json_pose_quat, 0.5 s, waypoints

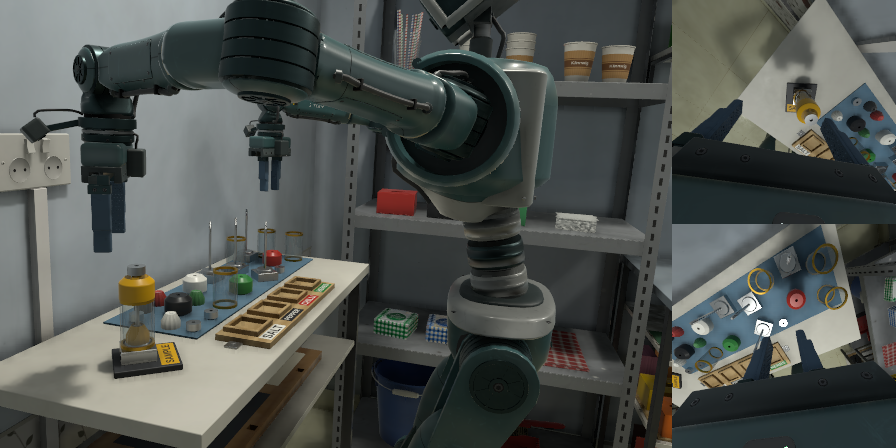R 520 -258 216, -1 0 -100, -24 -97 0, 34. L 468 384 215, 0 0 -100, 51 -86 0, 110. Base. Camera -21 978 369, 28 -94 -18, -96 -29 5
{"right": {"position": [0.520, -0.258, 0.216], "rotation": [0.001, -0.993, 0.119, 0.005], "gripper": 0.034}, "left": {"position": [0.468, 0.384, 0.215], "rotation": [0.001, 0.965, 0.264, 0.001], "gripper": 0.110}, "base": [0.000, 0.000, 0.000]}

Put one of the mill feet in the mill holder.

{"right": {"position": [0.610, -0.313, 0.171], "rotation": [0.000, -0.986, 0.168, 0.003], "gripper": 0.028}, "left": {"position": [0.468, 0.386, 0.212], "rotation": [0.000, 0.964, 0.265, 0.000]}}
